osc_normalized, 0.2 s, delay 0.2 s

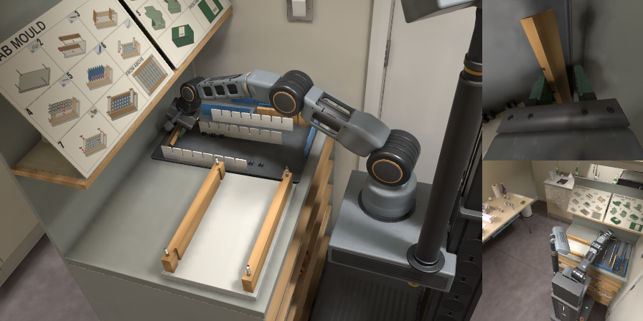R 770 -75 44, 52 7 -85, 84 11 53, 40. Base. Camera 18 934 968, 34 -66 -67, -92 -37 -10

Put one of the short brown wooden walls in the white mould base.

[0.000, 0.000, 0.000, 0.000, 0.000, 0.000, 1.00, 0.000, 0.000, 0.000]
